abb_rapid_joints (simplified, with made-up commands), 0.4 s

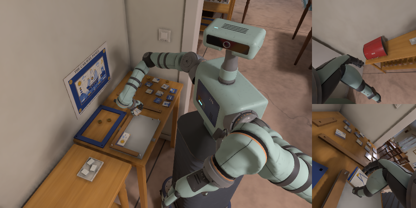R joints 42 65 -65 100 124 -132 -119, 316 -379 66, -1 0 -100, -85 -53 1, 45, tips 13 11 104, 18 67 105, 3 68 105. L joints -19 114 61 95 140 -106 55, 378 414 575, 0 0 -100, -100 0 0, 81, tips 13 10 103, 18 -89 104, 3 -90 105. Torso joints 332. Base. Camera 511 601 1092, -23 -68 -70, -95 31 0
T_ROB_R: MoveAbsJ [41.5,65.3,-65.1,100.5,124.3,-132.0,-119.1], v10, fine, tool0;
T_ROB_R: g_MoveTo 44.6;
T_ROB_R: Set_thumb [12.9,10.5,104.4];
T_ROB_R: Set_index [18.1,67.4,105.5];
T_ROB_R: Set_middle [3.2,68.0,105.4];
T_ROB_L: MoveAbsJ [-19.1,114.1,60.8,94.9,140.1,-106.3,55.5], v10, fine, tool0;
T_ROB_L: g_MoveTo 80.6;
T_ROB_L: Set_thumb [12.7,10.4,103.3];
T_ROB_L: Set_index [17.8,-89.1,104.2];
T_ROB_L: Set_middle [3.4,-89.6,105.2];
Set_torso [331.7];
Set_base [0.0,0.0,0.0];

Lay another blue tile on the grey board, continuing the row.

T_ROB_R: MoveAbsJ [51.1,51.4,-71.4,95.1,124.0,-139.5,-119.1], v300, fine, tool0;
T_ROB_R: g_MoveTo 29.7;
T_ROB_R: Set_thumb [14.6,32.0,100.4];
T_ROB_R: Set_index [17.7,52.7,103.4];
T_ROB_R: Set_middle [3.3,60.4,104.1];
T_ROB_L: MoveAbsJ [-19.0,113.9,60.8,95.0,140.1,-106.4,55.7], v10, fine, tool0;
Set_base [-0.1,0.0,0.0];
